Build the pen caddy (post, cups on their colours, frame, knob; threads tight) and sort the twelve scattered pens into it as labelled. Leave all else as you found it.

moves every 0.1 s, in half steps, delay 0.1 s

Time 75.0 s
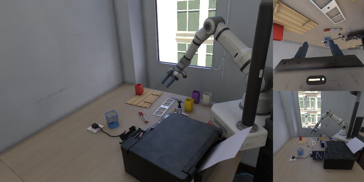C527 R531664595427565479530502405066e603557551

R392490602500558506500
R392492602500558506500
R394490602500556506500
R396492600500552506500
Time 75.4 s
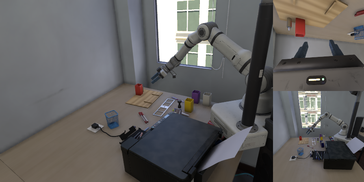C527 R509662616422562509490502400066e594565551

R397500596500548506500
R405514590500544504500
R424536572500534504500
R449552551502526504500
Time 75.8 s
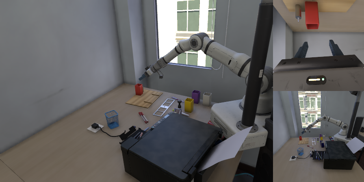C527 R489662635427560533458500409066e582581552

R476558527
R491546511
R500526504500502500500
R500510502
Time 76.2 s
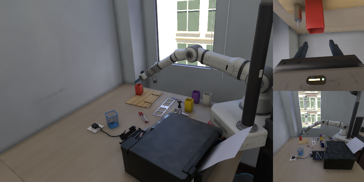C527 R482672642430559542448500414066e577597553

hold
hold
hold
R502516502
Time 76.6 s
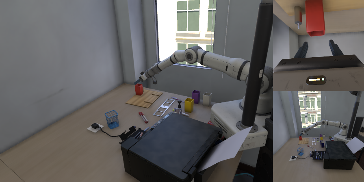C527 R482673642431559542448500415066e577598553

R502532504
R502546504
R500546502502500500500
R500540500
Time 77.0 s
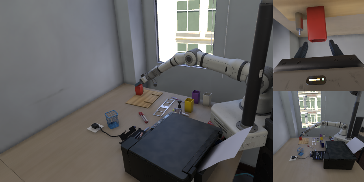C527 R482680642431559542448500415066e577602554

R498530500
R500514500
hold
hold
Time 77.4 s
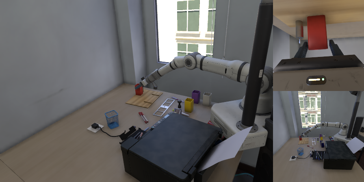C527 R482685642431558542448500415066e576608554

R500498500500500500480
hold
hold
hold
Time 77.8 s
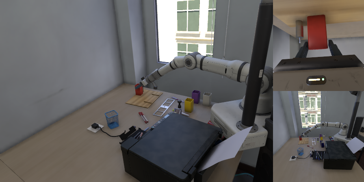C527 R482685642431558542448500415056e576608554

hold
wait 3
R500478500
R500454500
R502426498500496500500
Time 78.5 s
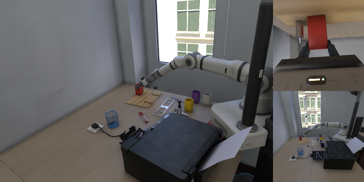C527 R482684642431559542448500415050e576607554

R506412492500490500500
R519398479500482500500
R538394462500476500500
R561412440500472500500
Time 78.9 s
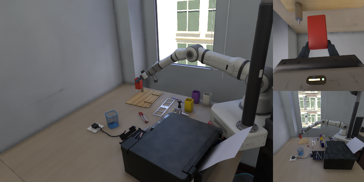C527 R484667641428558538453501411050e579592553

R580440423498470498500
R591470413498468498500
R597488408500466500500
R599500404500464500500
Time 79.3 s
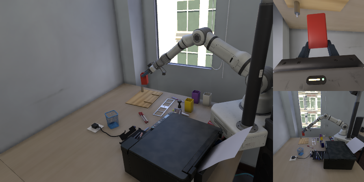C527 R498654627422559523472500404050e589568550

R599502404498464500500
R599502404498462498500
R601502406500460498500
R601502406500460500500
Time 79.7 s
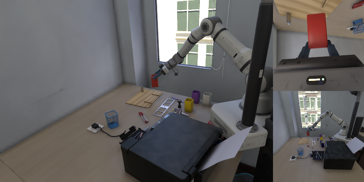C527 R518653608419559504496500400050e600555547

R601502404498460500500
R603502404498460498500
R603502406500458498500
R603500406500460500500
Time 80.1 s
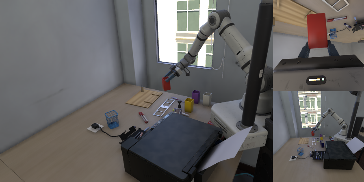C527 R538653589421559482522500403050e610547545

R603502406498460500500
R605502406498460498500
R605502406500462498500
R605502408500464500500
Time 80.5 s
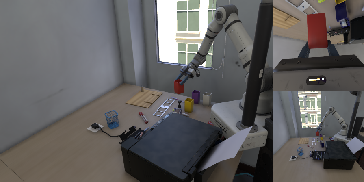C527 R558653570429559462547500412050e618542543

R605508408498464500500
R601526412498466498500
R592550421500468498500
R572582436500470498500
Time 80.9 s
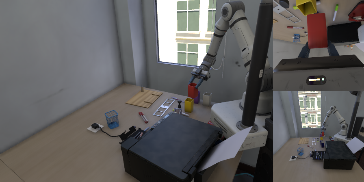C527 R579655552440559446567500425050e625538541

R552604455500472500500
R529604476498478500500
R514588491500486498500
R506564496502492498500
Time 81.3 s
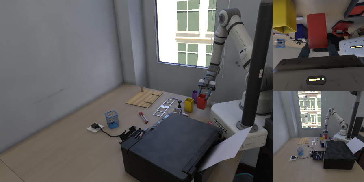C527 R590673542450558435579500439050e625550553

R502546498
R500524500
R500508500
hold
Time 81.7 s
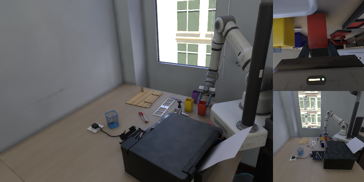C527 R591683542453559434581500442050e623558559

hold
hold
R500502500
R500504500
R500508500
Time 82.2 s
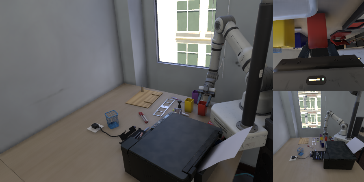C527 R591683541453559434581500442050e623558559

R500508500
R500508500
R500508500
R500510500
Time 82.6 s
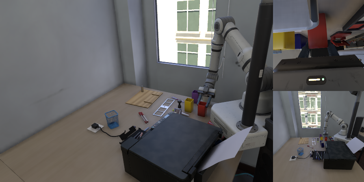C527 R591685542453559434581500442050e622559560

R500500500
hold
hold
R500498498
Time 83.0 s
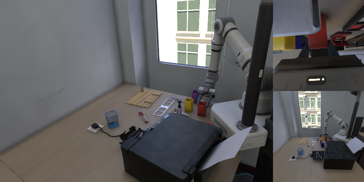C527 R591685542453559434581500442050e622559560

hold
hold
R500500500500500500513
hold
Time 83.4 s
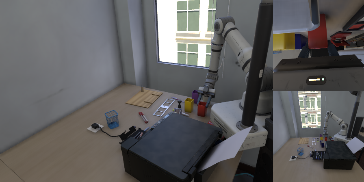C527 R591685542453559434581500442050e622559560

hold
hold
hold
hold
R502478500
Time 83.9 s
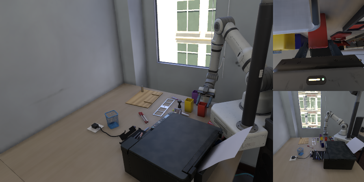C527 R591685542453559434581500442063e622559560

R500454500500500500473
R498436502504496502500
R492434506508488504500
R474440532521470509500
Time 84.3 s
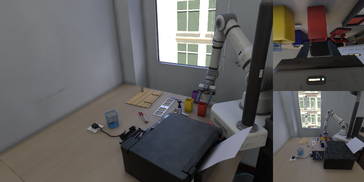C527 R590676542454560435582501443048e623550553

R449452559533452514500
R430470580543436520500
R425488588547426521500
R425500590549422521500
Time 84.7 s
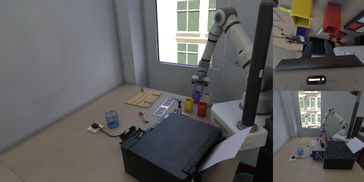C527 R582668552467570436594518471036e616546547

R427506586549420521500
R431506584547418519500
R435506582545416517500
R437504582543414516500
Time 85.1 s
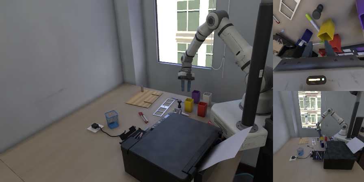C527 R567668570489586450589531534036e604549544

R436504580541414514500
R438504578541414512500
R438504578541414510500
R438502578541412508500
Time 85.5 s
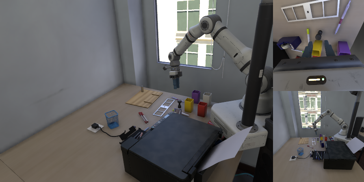C527 R554669586503597475549520585036e595553542

R436502580540412504500
R436502580540412500500
R434500580540412498500
R434498578540412494500
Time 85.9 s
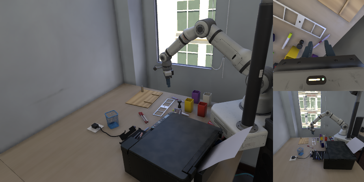C527 R541669603506600506489495599036e588558541

R432498578542412492500
R430498580543414490500
R429498582543416486500
R425496584545416483500
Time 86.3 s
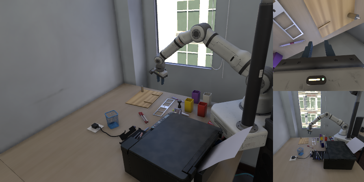C527 R527669619499594535434473570036e582564541

R423498585547416479500
R419496589549418477500
R415498591551422475500
R411508595551426475500
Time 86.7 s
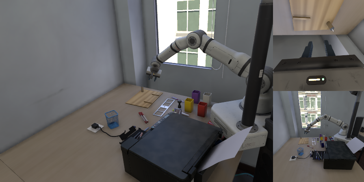C527 R511668636483580558405472511036e577574544

R413522591549434477500
R434542572541448480500
R459556546531462486500
R481554525518480493500
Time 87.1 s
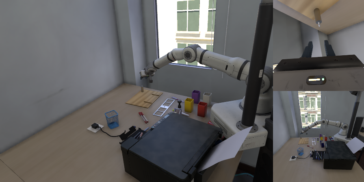C527 R494671653466563569408493461036e573597549

R495544510
R500526504
hold
hold
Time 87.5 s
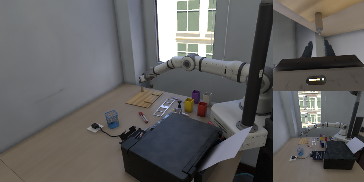C527 R492680656462559571412500452036e573609551

R502502500500500500500
hold
hold
R496512496
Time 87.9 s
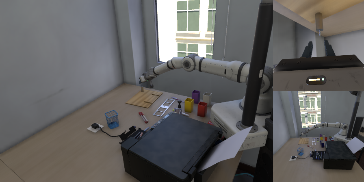C527 R492680656461559571412500452036e573610551

R492526492
R492540492
R494542496
R500544498
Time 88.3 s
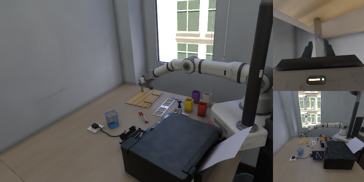C527 R491685655461559571412500453036e572614551

R500542500
R500534500
R500526500
R500512500
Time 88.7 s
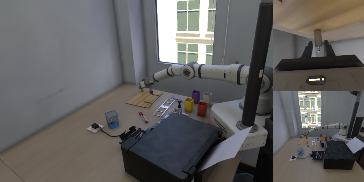C527 R491694655462559571412500453036e572623550

hold
hold
R500500500500500500482
hold
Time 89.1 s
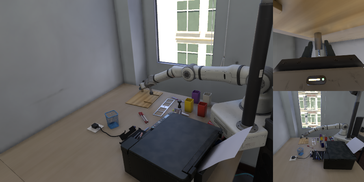C527 R491695655461559571412500453036e572626550

hold
hold
hold
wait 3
R500476498
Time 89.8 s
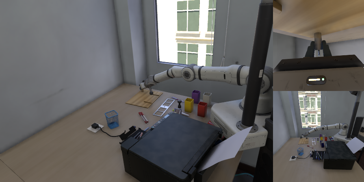C527 R491695655461559571412500453022e573626550

R502452498
R508422498500506500500
R520412491500514500500
R539408482500522500500
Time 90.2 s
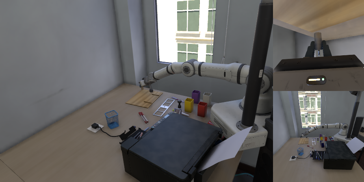C527 R491687655462559571411500454022e572616550

R562412470500528500500
R588424459500534500500
R605442448500538500500
R615462441500542498500
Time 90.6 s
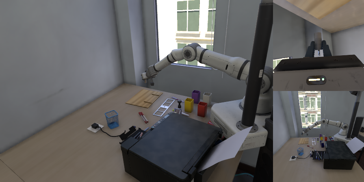C527 R502670649476559577405499470022e573588547

R621476439498544498500
R623488439498546498500
R627494437500548500500
R626498435500552500500
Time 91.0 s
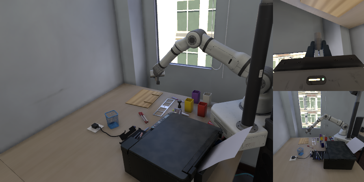C527 R526664637499559581400499499022e577569540

R626500435500552498500
R624502435498552498500
R626504433498554498500
R626502431498554498500
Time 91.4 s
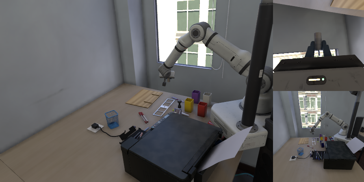C527 R551664624526559577405499533022e581560536

R624502431500554498500
R624502431500552498500
R622502431500552500500
R622502429498552500500
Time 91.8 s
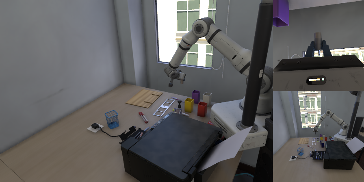C527 R575664610551559563423499564022e584554534

R622502427498550500500
R622506427498548498500
R620508427498546498500
R616514429498544498500
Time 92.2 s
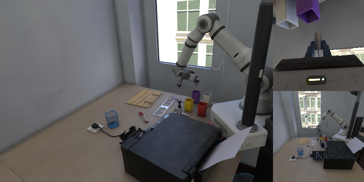C527 R599664596569559542448499586022e591549535

R616518429498540500500
R608524434498536500500
R599528438500530500500
R575526452500522498500
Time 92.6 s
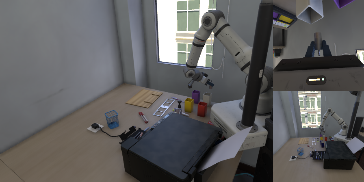C527 R622667582578559522474500596022e598547538

R550518469498514498500
R523508485498508500500
R508504494
hold
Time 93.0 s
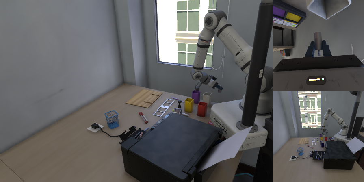C527 R634671575580559512485500599022e602548542

hold
hold
B498500501
B490500504
B478500509
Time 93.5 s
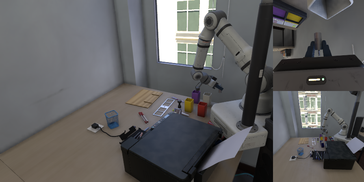C527 R634671575580559512485500599022e602548542

B465499516
R500496496 B455499522
B448499526
B446500528
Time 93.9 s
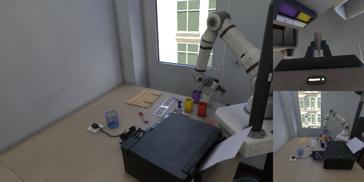C527 R634671562580559513483500599022e603548529

B448500530
B455500530
B464500528
B477500524
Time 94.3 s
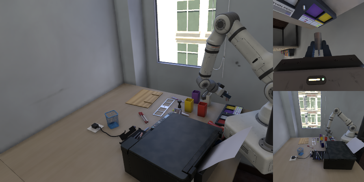C527 R634671541579559517479500598022e605548506

B489500518
hold
hold
hold
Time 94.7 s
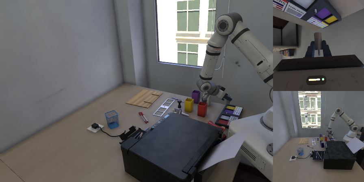C527 R632671535578559520475500597022e603548499

hold
hold
hold
R502520498 B500500500
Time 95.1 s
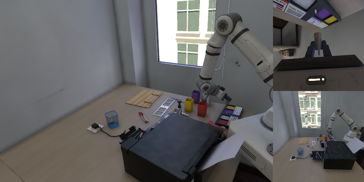C527 R631671535578559520475500597022e603548499

R502540498
R502558498
R502560498
R502552498
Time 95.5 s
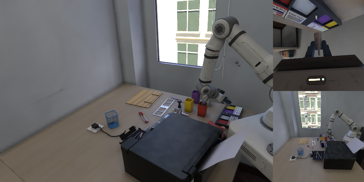C527 R632678534578559520475500597022e600554502

R500538500
R500518500
R500506498
hold
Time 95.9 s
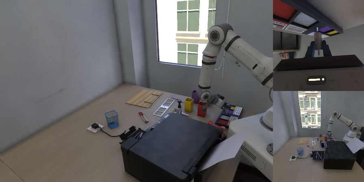C527 R632687534578559520475500597022e597561506

hold
hold
R500500500
R500504500
R500508500
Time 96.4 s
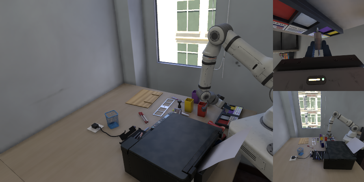C527 R632687534578559520475500597022e597561506

R500510500
R500510500
R500508500
R500508500
